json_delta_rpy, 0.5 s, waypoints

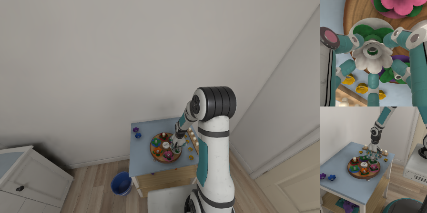R 478 -20 77, 6 0 -100, 100 5 6, 54, tips 0 -35 147, 33 -11 147, 21 29 146, -21 29 146, -34 -11 146. Base. Camera 27 176 873, 77 -10 -63, -13 -99 0

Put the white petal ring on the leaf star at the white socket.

{"arm": {"position": {"x": -0.6, "y": 0.5, "z": -13.7}, "grip": 0.25, "thumb": {"thumb_x": 0.0, "thumb_y": 2.8, "thumb_z": 0.0}, "index": {"index_x": -3.7, "index_y": 1.2, "index_z": -1.5}, "middle": {"middle_x": -2.1, "middle_y": -2.8, "middle_z": -1.0}, "ring": {"ring_x": 2.3, "ring_y": -3.3, "ring_z": -1.4}, "little": {"little_x": 3.0, "little_y": 0.4, "little_z": -1.0}}}
